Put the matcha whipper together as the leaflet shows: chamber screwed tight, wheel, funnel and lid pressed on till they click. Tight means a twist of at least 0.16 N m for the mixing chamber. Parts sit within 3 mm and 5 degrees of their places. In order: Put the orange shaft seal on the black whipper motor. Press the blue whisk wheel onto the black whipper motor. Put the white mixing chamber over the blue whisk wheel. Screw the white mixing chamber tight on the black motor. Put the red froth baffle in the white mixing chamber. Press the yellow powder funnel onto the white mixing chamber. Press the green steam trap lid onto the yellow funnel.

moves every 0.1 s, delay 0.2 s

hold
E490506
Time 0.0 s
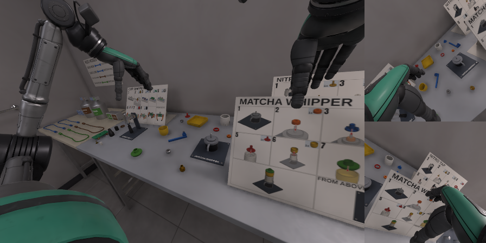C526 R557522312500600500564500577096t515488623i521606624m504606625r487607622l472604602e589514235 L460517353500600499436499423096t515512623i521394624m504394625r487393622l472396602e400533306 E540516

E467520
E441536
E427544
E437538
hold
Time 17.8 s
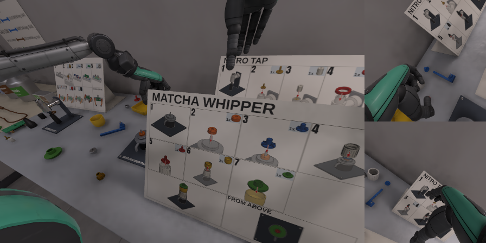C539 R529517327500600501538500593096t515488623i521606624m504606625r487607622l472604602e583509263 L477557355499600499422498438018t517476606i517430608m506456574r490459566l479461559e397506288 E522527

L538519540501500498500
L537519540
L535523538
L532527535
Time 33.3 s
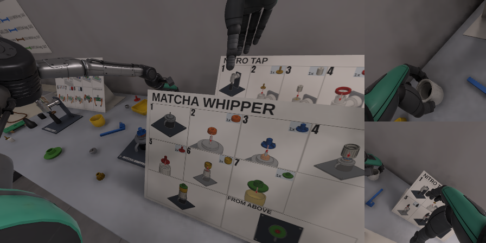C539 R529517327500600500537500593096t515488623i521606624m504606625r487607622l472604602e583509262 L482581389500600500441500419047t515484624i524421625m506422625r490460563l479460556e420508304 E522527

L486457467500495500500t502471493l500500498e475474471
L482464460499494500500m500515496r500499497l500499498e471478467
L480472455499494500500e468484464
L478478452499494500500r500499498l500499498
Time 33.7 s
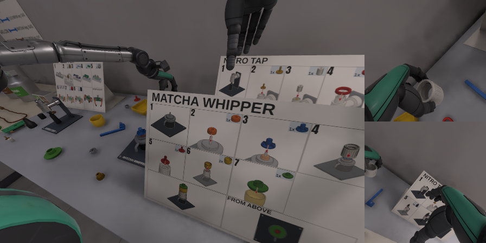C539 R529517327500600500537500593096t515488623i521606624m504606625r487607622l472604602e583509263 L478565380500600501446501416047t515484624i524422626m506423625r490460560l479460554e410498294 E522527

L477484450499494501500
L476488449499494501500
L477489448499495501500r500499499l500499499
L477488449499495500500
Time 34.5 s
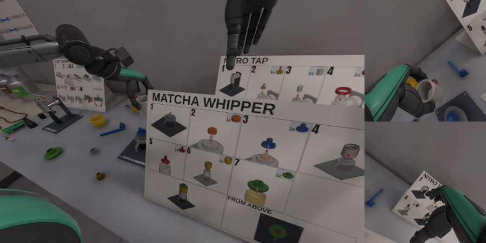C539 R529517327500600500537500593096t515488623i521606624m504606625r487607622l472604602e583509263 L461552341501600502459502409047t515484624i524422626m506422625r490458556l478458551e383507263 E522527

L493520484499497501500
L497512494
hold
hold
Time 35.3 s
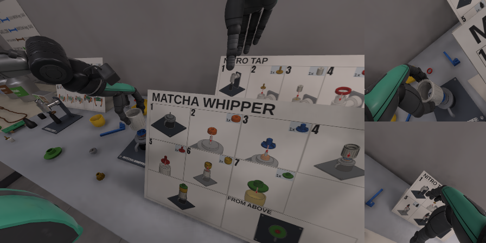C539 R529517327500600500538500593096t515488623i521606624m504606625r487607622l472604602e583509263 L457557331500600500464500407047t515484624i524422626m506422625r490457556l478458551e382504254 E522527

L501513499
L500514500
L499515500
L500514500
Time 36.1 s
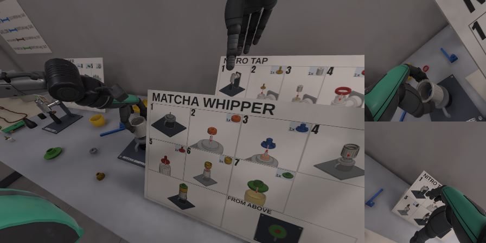C539 R529517327500600500537500593096t515488623i521606624m504606625r487607622l472604602e583509263 L458567331500600500464500407047t515484624i524422626m506422625r490457556l478458551e382504256 E522527

L500504500
L500503500
hold
hold
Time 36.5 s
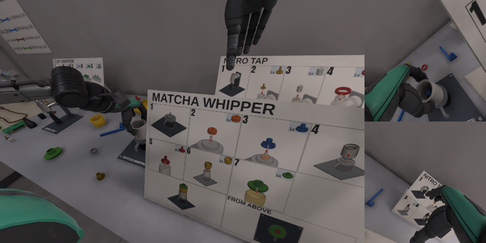C539 R529517327500600500537500593096t515488623i521606624m504606625r487607622l472604602e583509263 L458569331500600500464500407047t514484624i524422626m506422625r490457556l478458551e382504256 E522527

hold
L500501499500517500500
L499501499500533500500
L498501500500543500500e488535503
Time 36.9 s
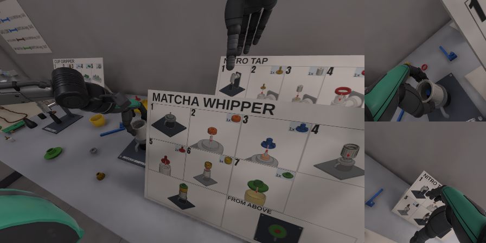C539 R529517327500600500537500593096t515488623i521606624m504606625r487607622l472604602e583509263 L458569331500600500457500410047t514484624i523422626m506422625r490457556l478458551e382505256 E522527

L499501500499547501500
L499501500499550501500
L499501500499551500500
L500501499500551500500
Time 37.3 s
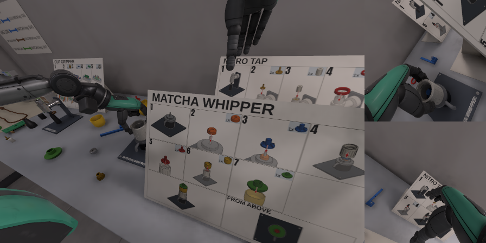C539 R529517327500600501537500593096t515488623i521606624m504606625r487607622l472604602e583510263 L458569331500600500412500453047t515484624i524422626m506422625r490457556l478458551e378518260 E522527

L499502499500552501500
L499502499499552501500
L499502499499552501500
L500502499499552501500e531535547
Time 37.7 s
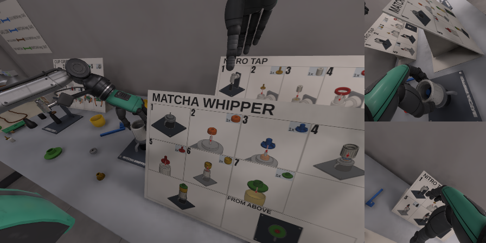C539 R529517327500600501538499593096t515488623i521606624m504606625r487607622l472604602e583510263 L457569331501600501403501523047t514484624i524422626m505422625r490457556l478458551e382533276 E522527

L500502499500552501500
L500502499500547502500
L500502499500537502500e525509525
L500502499500529502500e515488517
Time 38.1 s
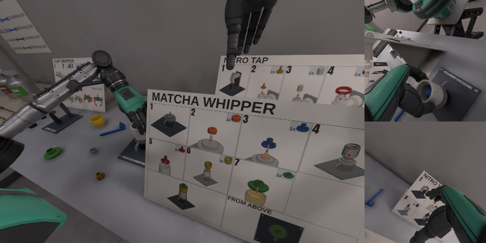C539 R529517327500600500537500593096t515488623i521606624m504606625r487607622l472604602e583509263 L457569331501600501440500580047t514485624i523423626m505423625r490457556l478458551e395544292 E522527

L500502499500526501500e508472511
L500502499500520500500t501483498i499507499m500508499e505473507
L500502499500511500500t500498500i500501500m500501500
L500502499500503501500t499500500i500499500m500499500
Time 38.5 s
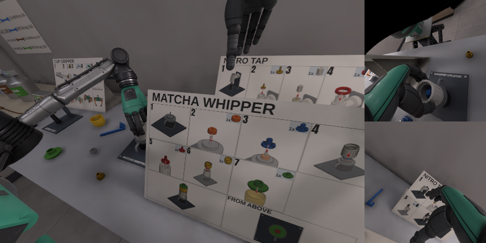C539 R529517327500600501537500593096t515488623i521606624m504606625r487607622l472604602e583509263 L457569331501600500473500596047t515485624i523423626m505423625r490457556l478458551e399537297 E522527

Lt499501500i500498500m500498500
L500502500500490500500t499500500i500497500m500497500
L500501500500471500500t500501500i500497500m500497500
L499499499500456500500t500506500i500493500m500492500r500502502l500501501
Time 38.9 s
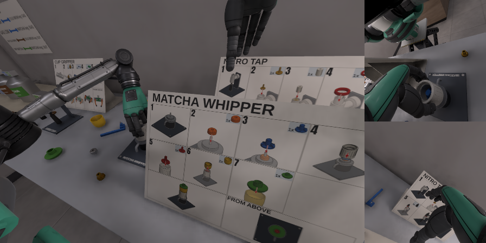C539 R529517327500600500538500593096t515488623i521606624m504606625r487607622l472604602e583510263 L458570331500600500472500596052t514488625i524421626m505421625r490457556l478458551e399537297 E522527

L499498499500450500500t501509499i500492500m501492500r500502506l501502505
L499498499500449499500t501506500r500500505l500502504
L499499500500448499500t501502500r500501504l501502506
L499499500500448499500t500499500r500500502
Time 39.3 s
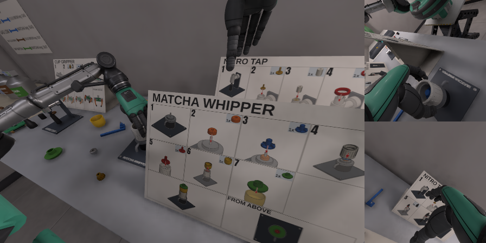C539 R529517327500600500537500593096t515488623i521606624m504606625r487607622l472604602e583510263 L458570331499600500419500559068t515495624i524413626m506413625r490459561l478460555e388535285 E522527

L500499500500449499500r500500502l501501504e478493458
L500499500501449499500t500499500r500500502
L500499500501448499500r500500502e486496462
L500498500501448499500r500500502
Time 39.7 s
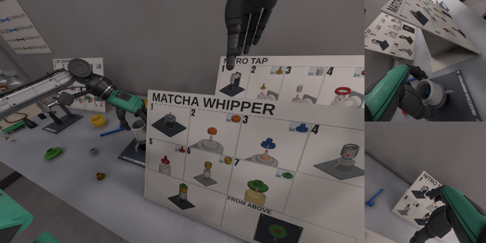C539 R529516327500600500537500593096t515488623i521606624m504606625r487607622l472604602e583509263 L457570331499600499400499491067t515495624i524412626m506412625r490459563l479461559e379531269 E522527

L501498499501449499500r500500502
L501500499500450500500t500496500i500504500m500504500
L501499500500449500500t500493500i500502500m500503500
L501499501501458499500t500498500i500501500m500501500
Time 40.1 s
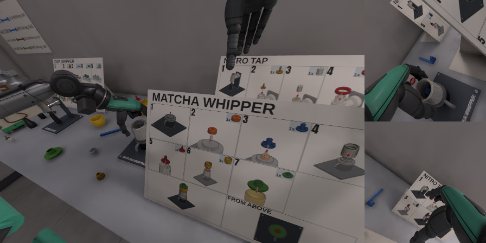C539 R529517327500600500537500593096t515488623i521606624m504606625r487607622l472604602e583509263 L457570331500600499431499428066t515494624i524413626m506413625r490459566l479461560e377530259 E522527

L501499501501477499500t500495500i500504500m500505500
Lt500491500i500510500m500510500
L499500500500500501500t500489500i500511500m500512500e500504502
L500500499500510501500t500498500i500504500m500504500
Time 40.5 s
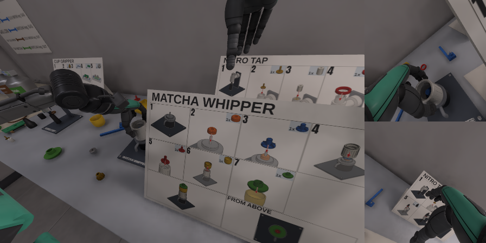C539 R529517327500600500538500593096t515488623i521606624m504606625r487607622l472604602e583509263 L458570331501600500463500407053t515487624i524419626m506419625r490459566l479461560e377529261 E522527

L500500499500529501500t500490498i499503499m500504498r500500499l500499499
L499501499500544500500t501478496i499508499m500509497r500500497l501500497
L499500499500550500500t502472494i499512498m500513496
L499500500500551500500r500500497l501500497
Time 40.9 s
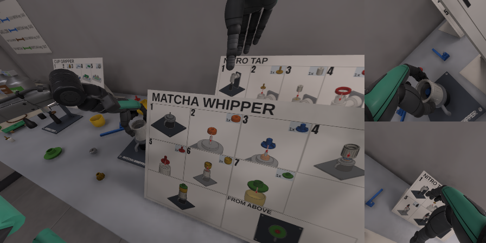C539 R529517327500600500537500593096t515488623i521606624m504606625r487607622l472604602e583509263 L458570331499600500434499425049t515484624i523421625m506421625r490459565l479461558e376530259 E522527

L500500500500552500500t501472493i499516497m500517496r500500497l500500497
L500500500500551499500
L500500500500551500500r500500497l500500498
L500500500500551500500m499516496r499500497l500499498
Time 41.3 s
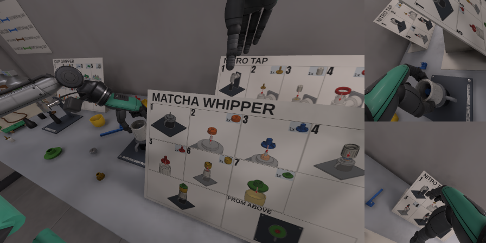C539 R529517327500600500537500593096t515488623i521606624m504606625r487607622l472604602e583509263 L457570331500600500401500487047t515484624i524422625m507421625r491460561l479461555e379531267 E522527

L500500499500551500500
L500500499500551500500t502471493i498514498r500499498l500499498
L500501499500551501500e527504539
L501501499500551501500
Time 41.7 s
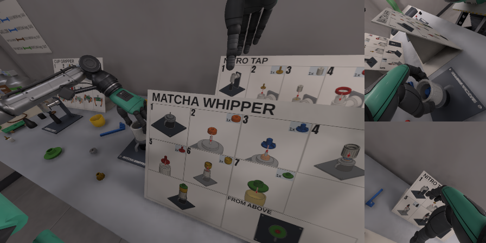C539 R529517327500600500538500593096t515488623i521606624m504606625r487607622l472604602e583509263 L457570331501600500417501555047t514484624i524422625m506422625r490460558l479460553e387535284 E522527

L501500499501551501500t503470493i499513498m500515496r500499499l500499499
L501501499500542501500
L501501499500524501500
L500500499m500514496r499499499l500499500
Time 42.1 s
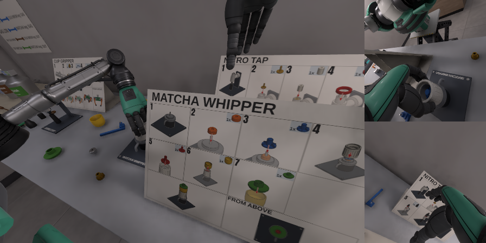C539 R529517327500600500537500593096t515488623i521606624m504606625r487607622l472604602e583509262 L457570331501600500470500595047t516485624i523423625m506423625r490458557l478459551e398536296 E522527

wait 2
Lt500483497i500507499m500508498
Lt500498500i500501500m500501500
L500501499500498500500t500501500i500499500m500499500r501500500
L500501499500495500500t500501500i500498500m500498500
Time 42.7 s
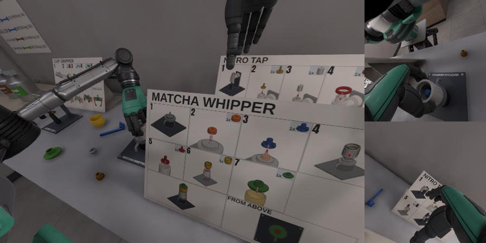C539 R529516327500600500537500593096t515488623i521606624m504606625r487607622l472604602e583509263 L457570331500600500477500597049t516486624i524423625m506422625r490457556l478458551e399536297 E522527

L500500500500479500500t500501500i500497500m500498500
L500500500500461500500t500501500i500497500m500497500
L499499499500450500500t500507500i500492500m500492500r499501502l501502502
L499499499500448500500m500492500r499502506l500501503
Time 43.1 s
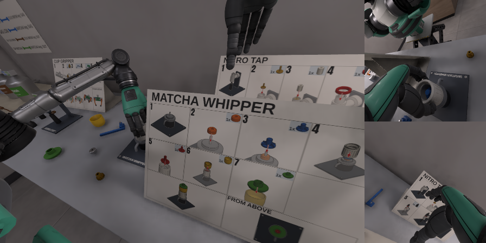C539 R529517327500600500537500593096t515488623i521606624m504606625r487607622l472604602e582509262 L457570331500600500451500587054t515488624i524420625m506420625r491457556l478458551e395536293 E522527

L499499500501448500500t500505500r499500505l500502505
L500499500501449499500i500498500r500501503
L500499500501449499500m501500500r500500502
L500499500500448499500r500500502l501500502
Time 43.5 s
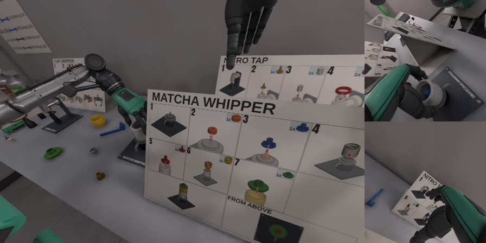C539 R529516327500600500537500593096t515488623i521606624m504606625r487607622l472604602e583509263 L457570331499600500406499534067t515495625i524413625m506412625r490459562l478460556e384534279 E522527

L500499500500448499500t500499500r500500502e484494461
L500499500501448499500r500500502l501500502
L500498500501449499500r500500502l500500502
L500499499501449500500t500498500i500503500m500503500r500501502
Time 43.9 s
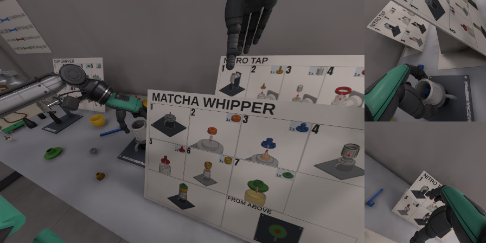C539 R529517327500600500537500593096t515488623i521606624m504606625r487607622l472604602e583509263 L457570331499600499407499463067t515494625i524413625m507412625r490459564l479461558e378531264 E522527

L501499500501449500500t500497500i500502500m500502500
L501499500501452499500t500489500i500506500m500505500r500500499l501500499
L501499501501469499500t500496500r500500501l501500500
Lt500493500i500509500m500509500r500500501
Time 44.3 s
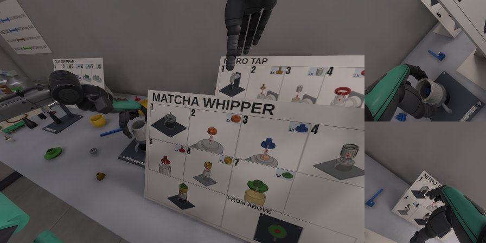C539 R529517327500600500538500593096t515488623i521606624m504606625r487607622l472604602e583510263 L458570331500600499453499412061t515491625i524415625m507415625r490460566l478461559e377529260 E522527

Lt499491500i500511500m500512500r500500501
L500500499500504501500t500493500i500503500m500503500r500500499
L500500499500521501500t501483497i499506499m499506498r500500497l500500498e498504494
L499500498500539501500t502472493i498511498m499511496
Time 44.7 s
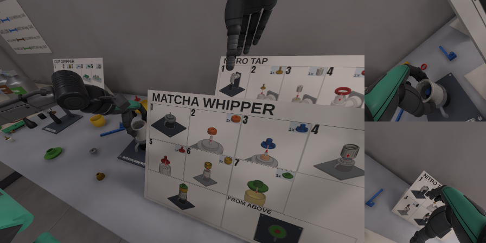C539 R529517327500600500537500593096t515488623i521606624m504606625r487607622l472604602e583509263 L458570331500600500462500408049t515486625i524422626m507421626r490460566l479461559e377529261 E522527

L499500499500549500500i499513498m500513496r500500497l500500497
L499500500500551500500t501472493i499517497m500516496r500500497
L500500500500551500500i499518497m500517496l501499498
L500500500500551500500r500500497l501499498
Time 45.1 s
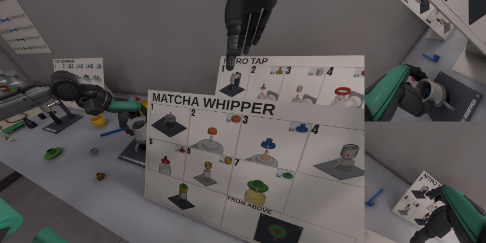C539 R529517327500600500537500593096t515488623i521606624m504606625r487607622l472604602e583510263 L457570331499600500416499446047t516483624i524421625m506420625r490460562l479460556e377530261 E522527

L500500500500551500500m500516496l501499498
L500500499500552500500i498516497r500499497l500500498
L500500499500552500500
L500500499500551500500t503471493r500499497l500500498
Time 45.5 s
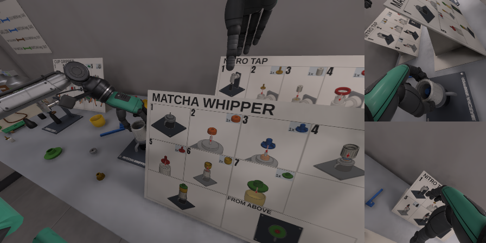C539 R529517327500600501538500593096t515488623i521606624m504606625r487607622l472604602e583509263 L457570331500600500401500515047t515483624i524422625m506421625r490460559l479459554e382533274 E522527

L500500499500551501500
L500501499500551501500e528504537
L500501499500551501500r500499499l500499499
L500501499500547501500t502477495i499511498m501511497
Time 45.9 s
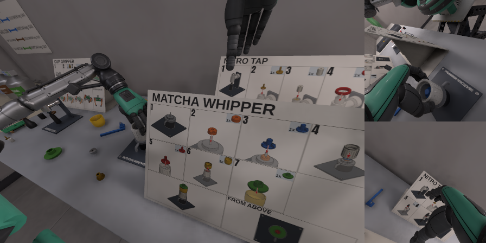C539 R529517327500600500538500593096t515488623i521606624m504606625r487607622l472604602e583509263 L457570331501600500436501577047t514484624i524423625m505422625r490459557l479459552e392536290 E522527

L500500499500531501500t501492499i500504499m500504499
L500500499t499500500i500499500m500499500r500501500l500501501
L500500499501501501500t499500500i500498500m500498500
L500500499501495501500t500501500i500497500m500497500
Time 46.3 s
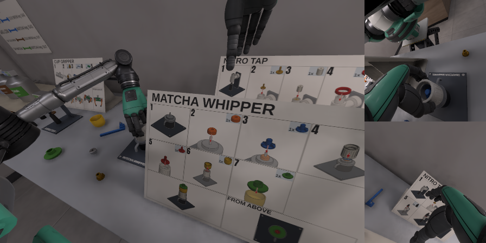C539 R529517327500600500538500593096t515488623i521606624m504606625r487607622l472604602e583509263 L457570331501600499476501597049t515486624i524422625m505422625r490458556l478459551e399536297 E522527

L500500499500479500500t500501500i500497500m500497500
L500500499500462500500t500505499i500494500m500494500r500500502l501500501
L499500500500451500500t501509499i500492500m500492500r500500504l501502503
L499499500500448499500m501494500r500501503l501501505
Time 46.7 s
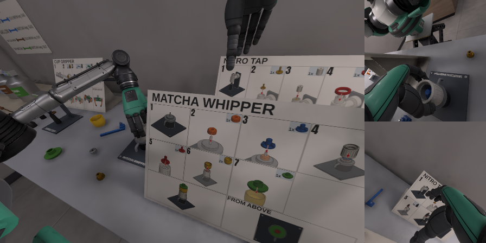C539 R529517327500600500537500593096t515488623i521606624m504606625r487607622l472604602e583509263 L457570331500600500451500587056t514489624i524419625m506418625r490459557l478460552e395536293 E522527

L499499500500448499500t501503500i499497500m501498500r500501506
L499499500500448499500l500500503
L500499500501448499500t500498501
L500499500501448499500r500500502l500500502e480492458
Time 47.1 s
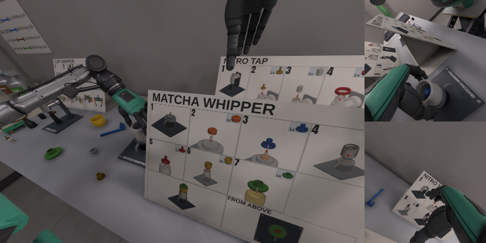C539 R529517327500600500537500593096t515488623i521606624m504606625r487607622l472604602e583509263 L457571331499600499406500534068t515496624i524412625m506412625r491460563l479461557e384534279 E522527

L500499499501449499500
L500498500501449499500
L500499500501448499500r499499501l500500501e492494471
L501499500500448499500t500498500i500504501m500503501
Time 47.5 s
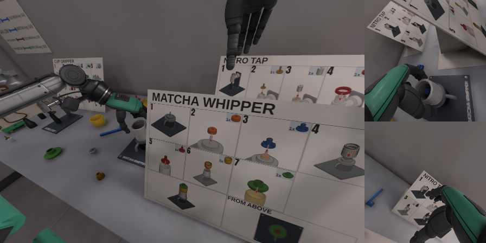C539 R529517327500600500537500593096t515488623i521606624m504606625r487607622l472604602e583509263 L457570331499600500407499463067t515494625i523413625m507413625r491460565l479461559e378530263 E522527

L501499500501449499500i500503500m500501500
L501499500501453500500t500490500i500506500m500505500r500500498l500500498
L501499500501469500500t500497500r501500500l501500500
Lt500493500i500508500m500509500
